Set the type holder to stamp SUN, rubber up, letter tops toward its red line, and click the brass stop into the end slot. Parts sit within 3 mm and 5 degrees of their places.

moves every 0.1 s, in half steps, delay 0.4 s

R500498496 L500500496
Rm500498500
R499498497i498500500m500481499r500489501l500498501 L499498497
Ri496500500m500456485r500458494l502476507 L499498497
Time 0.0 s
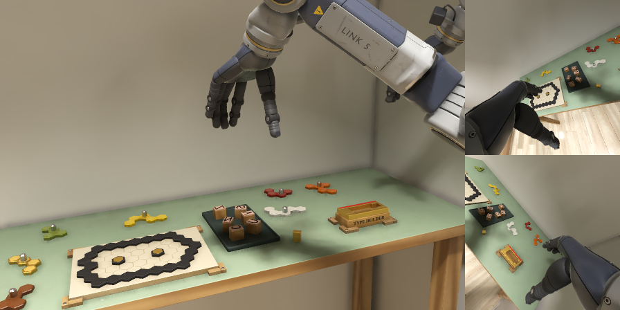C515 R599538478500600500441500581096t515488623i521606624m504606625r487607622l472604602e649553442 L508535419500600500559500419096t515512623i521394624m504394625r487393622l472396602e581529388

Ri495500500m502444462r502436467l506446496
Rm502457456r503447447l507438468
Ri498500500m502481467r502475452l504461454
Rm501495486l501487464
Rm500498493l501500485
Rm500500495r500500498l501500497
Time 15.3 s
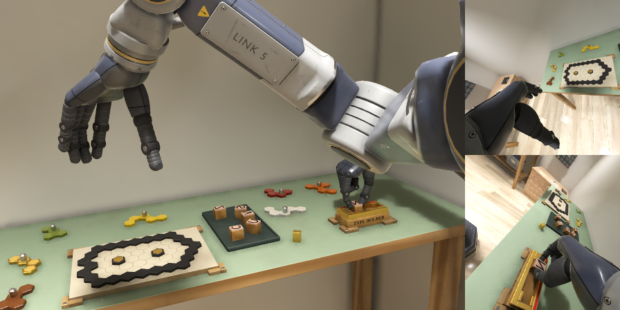C515 R572601488499600497404498472006t517533624i517564625m506545563r490543556l478542550e623571433 L464535381500600500583500444096t515512623i521394624m504394625r487393622l472396602e543529377

Rt500498500i501502500
Rt501497500i501502500
hold
R499498497i500501500
Rt499498500i499500500m500499503r500499502l500499502
R499496497t499496500i499501500m500499507r500499503l500499503
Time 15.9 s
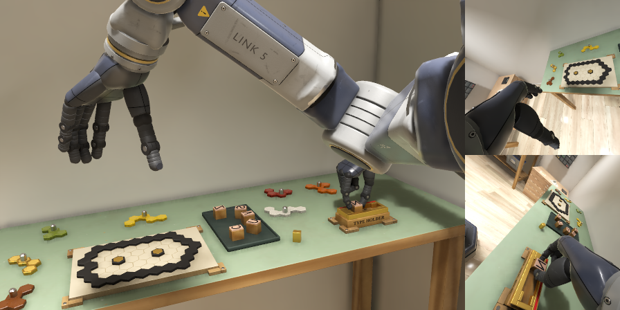C515 R572601488499600497404498472008t516531625i516566626m506545563r490543556l478542550e623571433 L464535381500600500583500444096t515512623i521394624m504394625r487393622l472396602e543529377

R501486498t498497500i499501500m500498507r500500505l501498506e508494506
R499476497t498496500i499503500m500500506r500500505l501499503
R487470496500504500500t499493500i499507500m500500502r500499503
R468468493500512500500m500500502r500500502l500500502
R438476490503524499500t500495500m500500502r499500502
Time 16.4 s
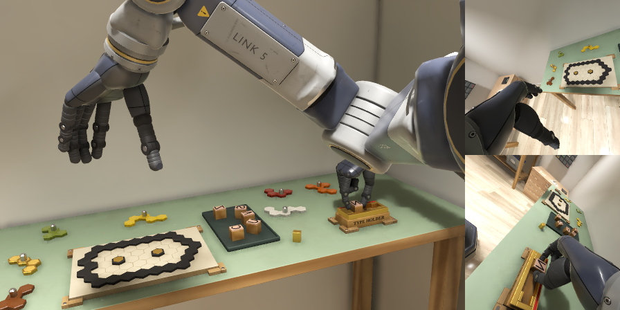C515 R572601488499600497404498472012t517528625i516567626m507544566r490542557l478541552e623571433 L464535381500600500583500444096t515512623i521394624m504394625r487393622l472396602e543529377

R410488484503532499500m500500503
R400496482503536499500r500500502l500500502
R397500483502538501500
R397502483502540501500
R397504483503540499500r500499501
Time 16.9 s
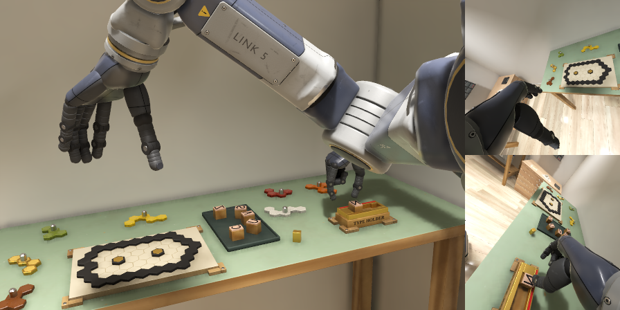C515 R564595488499600497402498481023t515520625i515574626m507543572r490542563l478540557e622571434 L464535381500600500583500444096t515512623i521394624m504394625r487393622l472396602e543529377

R396510484503538499500l501499501
R398512485503538499500r500499501e458494508
R401514484503538499500r500499501e455490514
R409514486502534501500
R432512489502526501500
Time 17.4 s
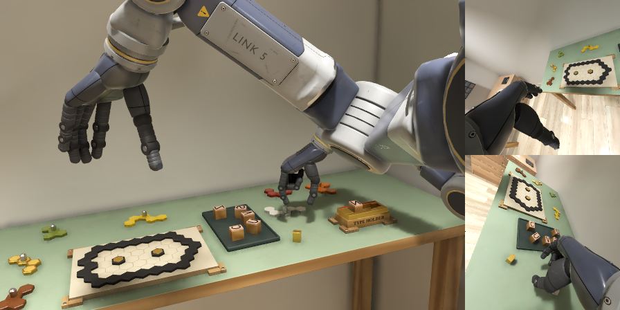C515 R533595483499600499402500520025t515519625i515575626m507543574r490541565l478540559e611574432 L464535381500600500583500444096t515512623i521394624m504394625r487393622l472396602e543529377

R457506492502518501500
R480500495
R496498498500502500500
hold
hold
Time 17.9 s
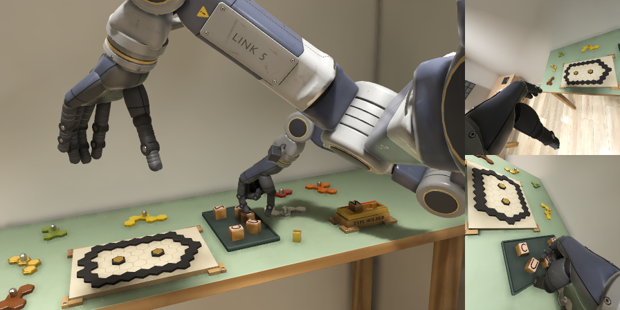C515 R511599481500600500412500547025t515519625i515575626m507543574r490540566l479539560e599572434 L464535381500600500583500444096t515512623i521394624m504394625r487393622l472396602e543529377

hold
R502518496
R503534495t500505500i500494500
R503532495
R501518498t500505500i500494500
R501508498t500505500i500494500
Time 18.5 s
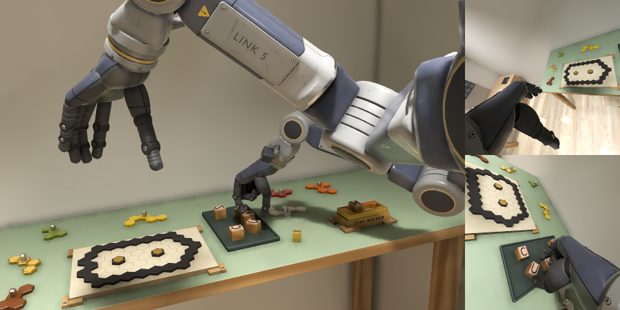C515 R508599480500600500413500550025t515519625i515575626m507543574r490540566l479539560e598572435 L464535381500600500583500444096t515512623i521394624m504394625r487393622l472396602e543529377

Rt500504500
Rt500501499i500497499
Rt500508498i501490497m500500499r500500499l500500499
Rt501516496i502483495m500500497r500500497l500500497
R501496498t502522494i503480493l501500497
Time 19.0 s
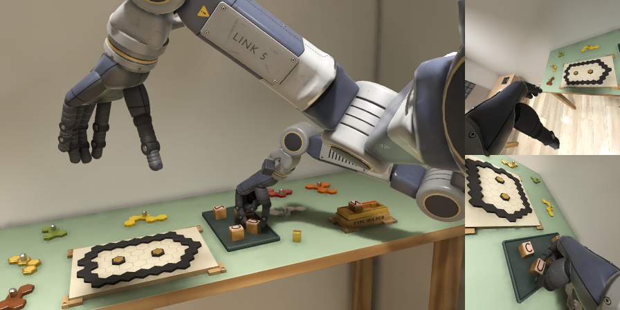C515 R508606480500600500413500550016t515525625i515568626m507543574r490540566l479539560e598573432 L464535381500600500583500444096t515512623i521394624m504394625r487393622l472396602e543529377

R502488496m500500497r500500497
R504478497t502522493i504479493m500500497r500500497l501501497
R513468500501504498500m500500497
R530464502501510498500m500500497r500500497
R559462507500518500500m500500497r500500497l500500498
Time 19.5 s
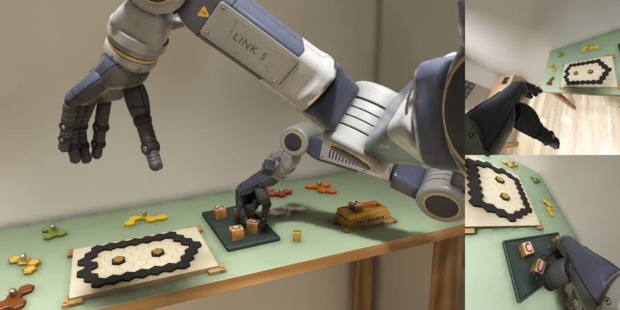C515 R509606480500600500413500550013t515526624i515565625m507543571r490540563l479539557e598573432 L464535381500600500583500444096t515512623i521394624m504394625r487393622l472396602e543529377

R587462509500526500500
R598462510500528500500m500500497r500501497l500500498
R599464511500530500500
R599472511500530500500e530514470
R599482511500530500500m500501498r499501499l500501499e528514469
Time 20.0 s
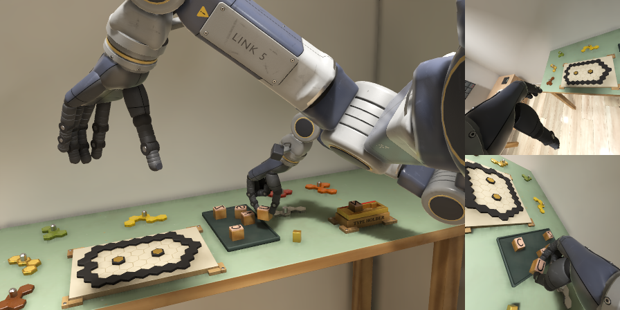C515 R518597482500600500419500559012t515527624i517566625m507544567r490540559l479540554e601574431 L464535381500600500583500444096t515512623i521394624m504394625r487393622l472396602e543529377

R601490512499530497500e522514464
R601496512499530497500
R598498513500530500500t503521494m500501499r500502499l500501499
R597500512500530500500
R593498510501528498500
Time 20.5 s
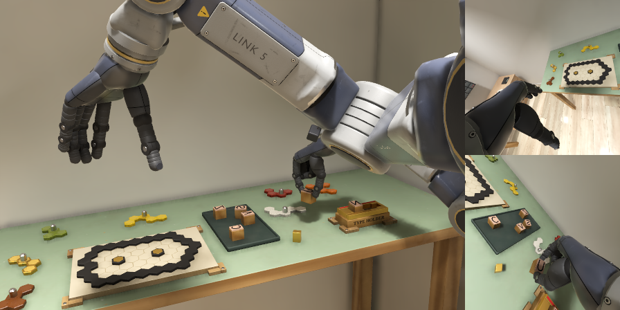C515 R545590485499600500439499579013t515527624i517566625m507544564r490541557l479540552e610580421 L464535381500600500583500444096t515512623i521394624m504394625r487393622l472396602e543529377

R582500509499524497500
R555506505498518499500
R530514502500510500500
R513526500
R504536497
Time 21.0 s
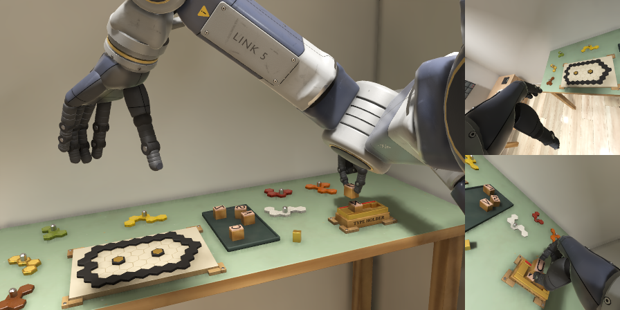C515 R572590489500600500463500593013t516527624i517566625m507545562r490543556l478542551e612583410 L464535381500600500583500444096t515512623i521394624m504394625r487393622l472396602e543529377

R500526496
hold
R501498498
hold
hold
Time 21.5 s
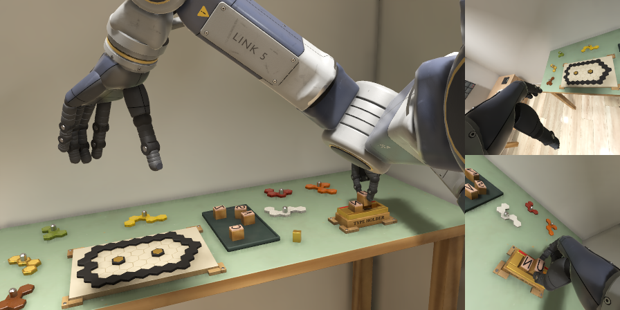C515 R578596490500600500469500595014t516527624i517566625m507545562r490543556l478542551e612584404 L464535381500600500583500444096t515512623i521394624m504394625r487393622l472396602e543529377

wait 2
R499498497501502498500
R496500496504506497500
R494502495t504521493i502479493
R497504496501502498500
R499506497
R501508498
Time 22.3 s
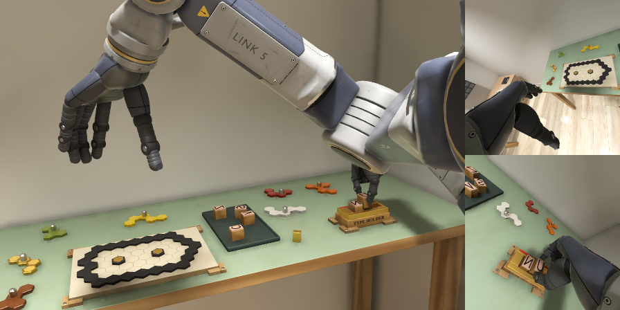C515 R578597490500600500469500595014t516527624i517566625m507545562r490543556l478542551e611584403 L464535381500600500583500444096t515512623i521394624m504394625r487393622l472396602e543529377

R501510498
R501508498
R499512497t501521494
R499514497
R499510497
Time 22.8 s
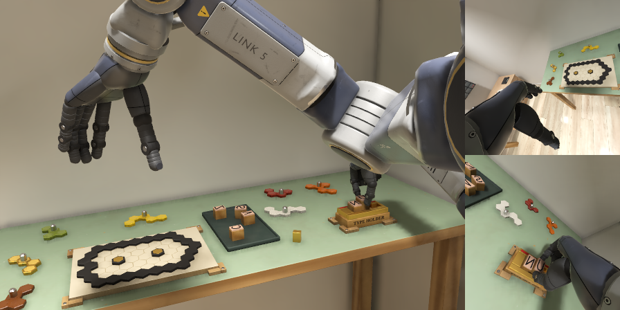C515 R577599490502600501471499596013t518527624i515566625m507545562r490543556l478542551e611585402 L464535381500600500583500444096t515512623i521394624m504394625r487393622l472396602e543529377

R501502498
hold
hold
hold
Rt500511497i501489497
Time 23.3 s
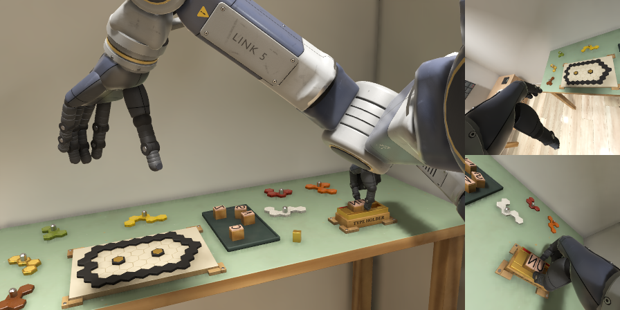C515 R577601490502600501471499596014t517526624i516565625m507545562r490543556l478542551e610585400 L464535381500600500583500444096t515512623i521394624m504394625r487393622l472396602e543529377

Rt500501500i500500501
Rt500499500i500502500
Rt500497500i500503500
Rt500497500
Ri500502500
Rt500499500i500502500m500499503r500499502l500499501
Rt499500500m500499506r500497503l501498505
R502492496t499499500i500503500r500498506l500499504
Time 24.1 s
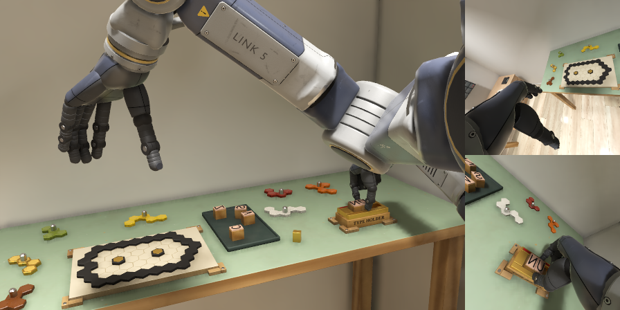C515 R577601490502600501471499596017t517524624i515568626m507545562r490543556l478542551e610585400 L464535381500600500583500444096t515512623i521394624m504394625r487393622l472396602e543529377

R502482496m500500506r500499504l501498504
R492472498500496500500t499497500i500504500m499500506l500499504
R478468500500490500500t499497500r500500502l501499504
R454472506500480500500m500499503r500500502l500501503
R423484511499466502500r500500502l501500502e513486560
R402492514499456502500m500500501r500500502l500500501e510480570
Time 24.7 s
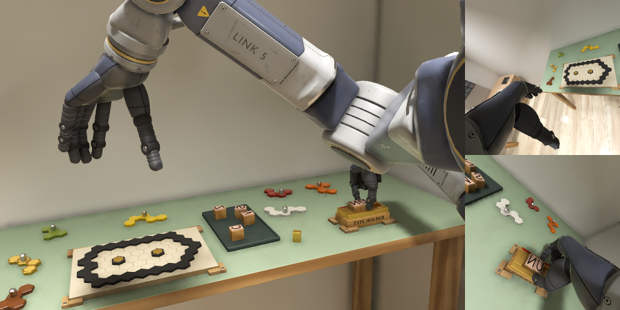C515 R577600490502600501471499596021t516522624i515572626m507544569r490541561l478540555e610585401 L464535381500600500583500444096t515512623i521394624m504394625r487393622l472396602e543529377

R397496514500454500500r500500502e502476572
R395498513502452501500r500500502
R395500513501452503500
R395502513499452502500
R395506515499452502500
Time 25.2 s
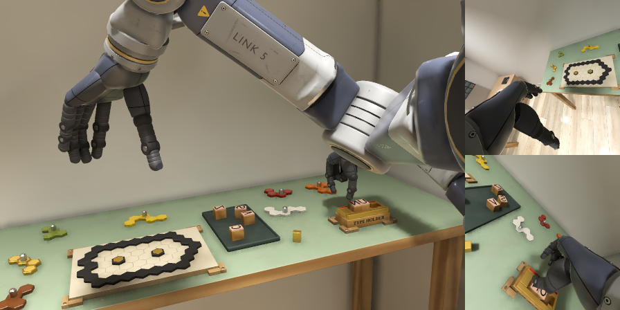C515 R561594493501600501449500586025t515519624i515575626m506543574r490541564l479539559e613581415 L464535381500600500583500444096t515512623i521394624m504394625r487393622l472396602e543529377

R395508515499452502500
R395510513501454503500
R395512513501454503500
R400512513499454502500
R417508510501462503500
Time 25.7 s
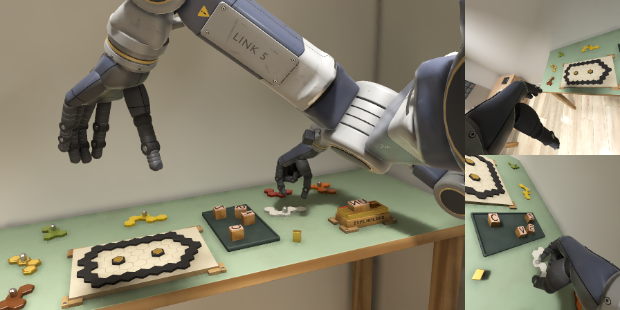C515 R535595497501600500419501559025t515519624i515575626m506544574r490541566l478539559e607572435 L464535381500600500583500444096t515512623i521394624m504394625r487393622l472396602e543529377

R444504506501474503500
R470502503501486503500
R489500499
hold
R502498496
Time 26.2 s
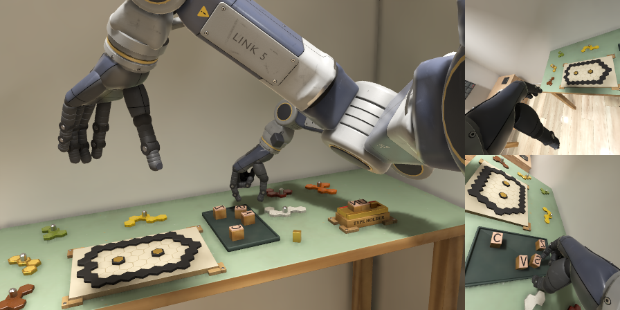C515 R505599501501600500401501516025t515519624i515575626m506544574r490541566l478539559e589556449 L464535381500600500583500444096t515512623i521394624m504394625r487393622l472396602e543529377

hold
hold
R500516496
R502534496t500504500i500495500
R502532496t500505500i500494500
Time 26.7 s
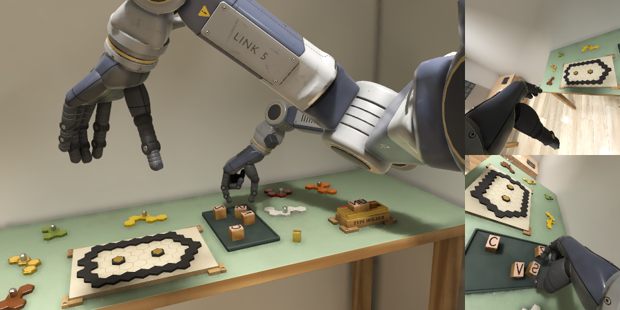C515 R501599502500600500401500510025t515519624i515575626m506544574r490541566l478539559e584553450 L464535381500600500583500444096t515512623i521394624m504394625r487393622l472396602e543529377

R502518496i500494500
R502506496t500504500i500494500
Rt500504500i500495500
hold
Ri500495499
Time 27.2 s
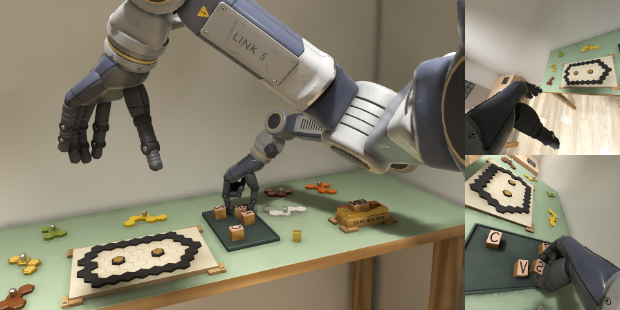C515 R501605502500600500401500510019t515522624i515571626m506544574r490541566l478539559e584554449 L464535381500600500583500444096t515512623i521394624m504394625r487393622l472396602e543529377

Rt500510497i501487496m500500498r500500498l501501498
R501496498501502498500t502518495i503480493m500500497r500500497
R504484497t502521493i504478492m500500497l501500497
R512470495500504500500t502522494i503479493m500500497r500500497l501500498
R540460491500516500500m500500497r500500497l500500498e547522499
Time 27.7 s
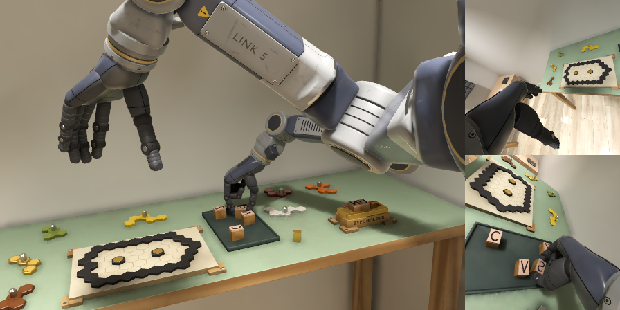C515 R501606502500600500401500510015t515525625i515567626m506544574r490541566l478539559e584555449 L464535381500600500583500444096t515512623i521394624m504394625r487393622l472396602e543529377

R571456488500528500500m500500497l500500498e572538489
R589452486500534500500m500500497r500500497l500500498
R597452485500538500500
R599454484500540500500m500500497r500501497l500501498
R598456486500540500500
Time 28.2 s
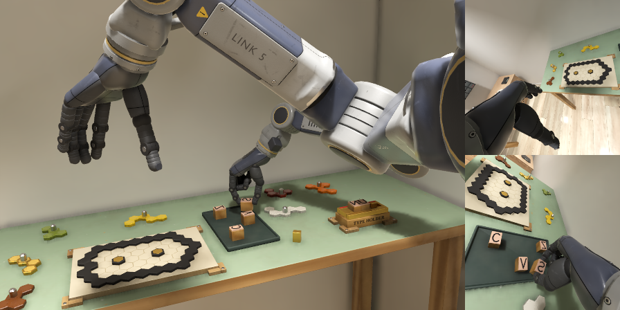C515 R507600501500600500402500519013t515526624i515565625m506544569r490541561l479540556e589557449 L464535381500600500583500444096t515512623i521394624m504394625r487393622l472396602e543529377

R598464486498540499500m500500497l500501498
R600476487498540499500t502521494r499501498l500501498
R600488487499540497500e534526454
R601496485499540497500m500501499l500501499e528526452
R601498485498540499500e521526448
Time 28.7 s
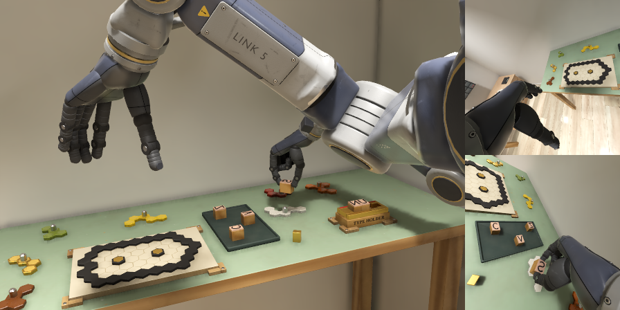C515 R534587498499600501415499553013t515526624i515565625m506544565r490541558l479540553e607569439 L464535381500600500583500444096t515512623i521394624m504394625r487393622l472396602e543529377

R599500484498540499500
R598500486499540497500
R597502488499538497500
R584510488498532499500
R565524490500524500500
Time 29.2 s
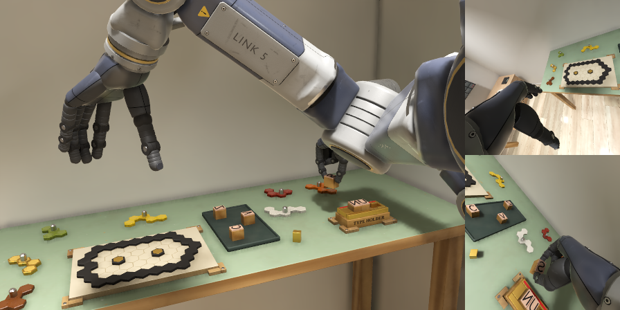C515 R561585494499600500441499581014t515526624i515565625m506545563r490542556l478542551e616577425 L464535381500600500583500444096t515512623i521394624m504394625r487393622l472396602e543529377

R537548494501514498500
R515562496499506497500
R504544497
hold
hold
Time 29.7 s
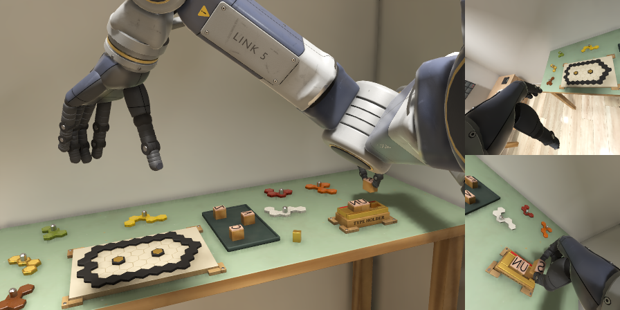C515 R582589492499600500468499595014t515526624i515565625m506545563r490542556l478542551e616582410 L464535381500600500583500444096t515512623i521394624m504394625r487393622l472396602e543529377

hold
hold
R500498496
hold
hold
hold
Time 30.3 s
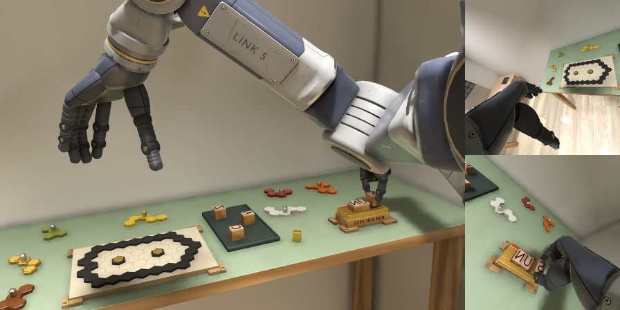C515 R583597492500600500469501595014t515526624i515565625m506545563r490542556l478542551e613584404 L464535381500600500583500444096t515512623i521394624m504394625r487393622l472396602e543529377

R499498497
R495498497
R490500497
R491502496
R496506496
R500508496t501521494r500501500
R502508496500498500500
R501508498
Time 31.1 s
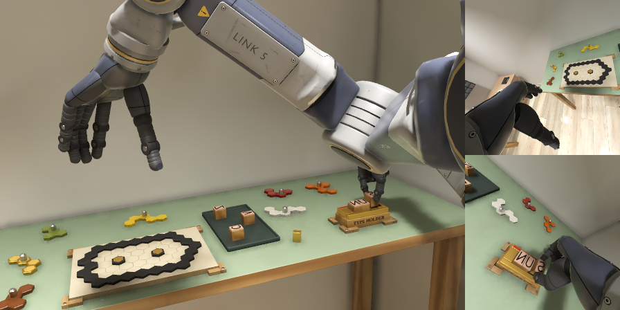C515 R582597492500600500469500595014t515526624i515565625m506545563r490542556l478542551e613584404 L464535381500600500583500444096t515512623i521394624m504394625r487393622l472396602e543529377

R501508498
R501508498
R502508496
hold
hold
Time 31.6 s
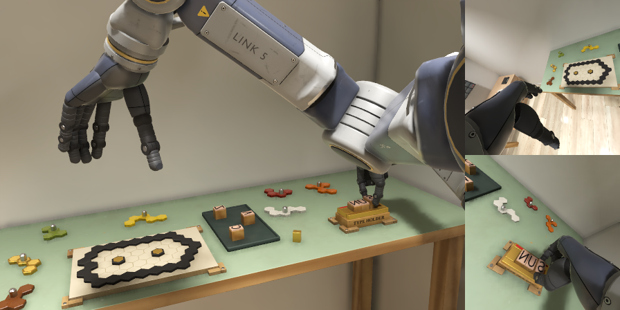C515 R582600491500600499468501595014t515526624i515565625m506545563r490543556l478542551e613584403 L464535381500600500583500444096t515512623i521394624m504394625r487393622l472396602e543529377

Rt501518495i503481494
Rt500508498i501491498
Rt500499500i500501500
Rt500498500i500502500
R501500498t500497500i500503500
Rt500497500i500502500
hold
Rt500499500
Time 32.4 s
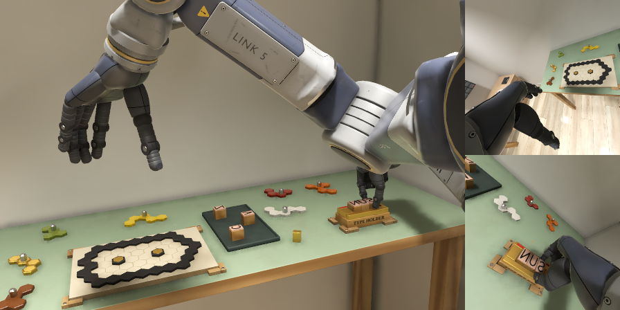C515 R582601491500600499468501595015t515525624i515566626m506545563r490543556l478542551e612585402 L464535381500600500583500444096t515512623i521394624m504394625r487393622l472396602e543529377

Ri500502500
R497482496t500499500i500503500
R494460495500498500500i500503500
R474460485500486500500i500502500m500499504r500498503l500499501
R449474473500470500500t500502500i500498500m500499511r500497508l501497509e510496516
R429488463500458500500t501504500i501495499r500498509e507496512
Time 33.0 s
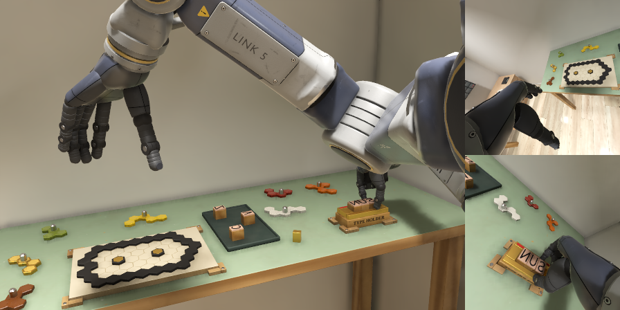C515 R582601492500600499468501595020t514522624i515569626m506545563r490543556l478542551e612585402 L464535381500600500583500444096t515512623i521394624m504394625r487393622l472396602e543529377

R420496458500454500500t500501500i500498500e503498513
R414500457499452502500t501504499i501495499l500500502
R414502457499452502500t501500500i499501500r500500501
R414508457502452501500t501505499i501495499
R416516458502452501500t501512498i501489498m500500497r500500498l501501498
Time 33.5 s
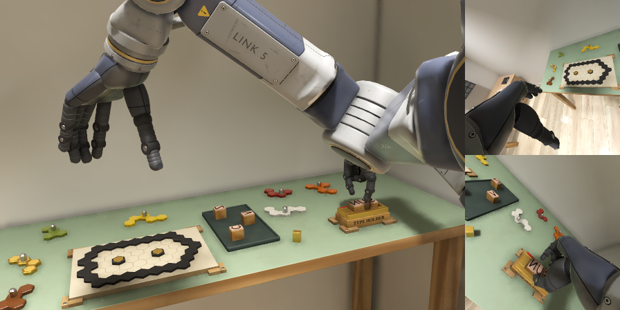C515 R571594487501600500450501587019t515523624i515570625m506543572r490540563l479539558e614583406 L464535381500600500583500444096t515512623i521394624m504394625r487393622l472396602e543529377

R417524457499452502500t502519495i503481495r500500497l501500497
R422526459499454502500t499496501i499505501m500500501r500500501l501500500
R437520469501464503500m500500502l500500502
R459514480501476503500i498514503r500500502l500500502
R480508486500488500500m500500501r500500501
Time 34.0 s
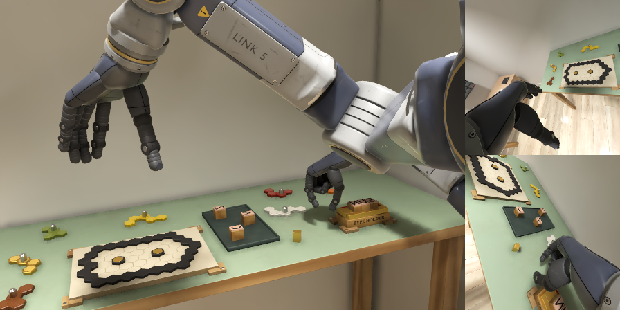C515 R550596477501600500419500559014t516526624i516567625m506544574r490540566l478539560e613582411 L464535381500600500583500444096t515512623i521394624m504394625r487393622l472396602e543529377

R495500493
hold
R501498498
hold
hold
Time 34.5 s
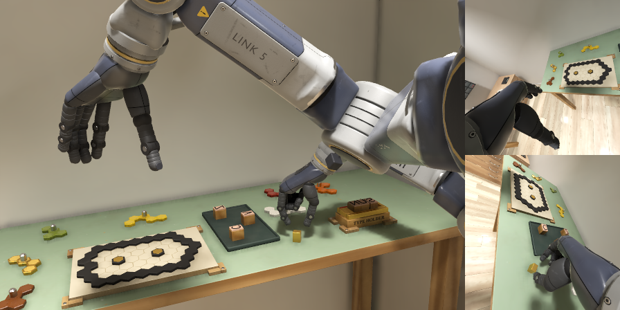C515 R533602469500600500404500529016t515525624i515568625m507544574r490540566l479539560e611581417 L464535381500600500583500444096t515512623i521394624m504394625r487393622l472396602e543529377

R501514498500502500500
R501530498500504500500t500504500i499497500e504504488
R501528498t500508500i500492500e505504489
R501518498t501506499i501495499m500500499r500500499l500500499
R501508498t500502500i500498500m499500500r500501500l501500500
Rt500503500i500496500l501500500
